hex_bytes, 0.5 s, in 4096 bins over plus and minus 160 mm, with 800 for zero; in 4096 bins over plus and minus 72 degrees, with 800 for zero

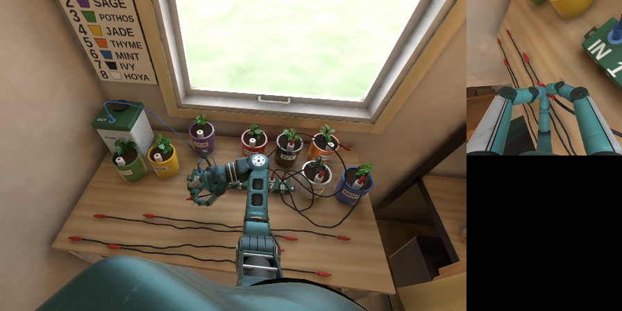R -130 681 367, -68 72 -11, 71 69 12, 2, tips 0 -5 145, 9 5 150, -11 6 150. Base. Head 41 52. Camera 764, 0 78 62, 100 0 0

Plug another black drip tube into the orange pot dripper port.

7CC52432685C82C823D8E800800800800800800800800800800800800800800
